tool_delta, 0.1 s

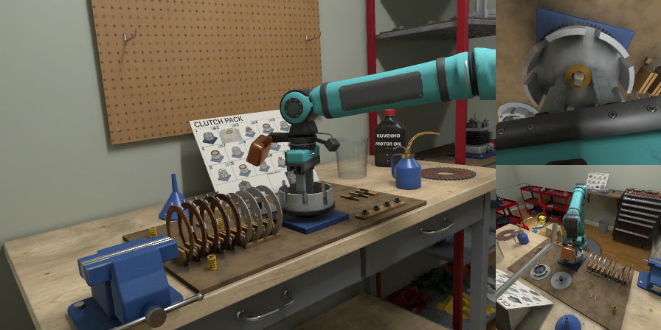R 124 283 1016, 0 100 0, -48 -1 -88, 38. Camera 361, -1 19 98, 100 8 0

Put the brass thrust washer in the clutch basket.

R500500502500500499510
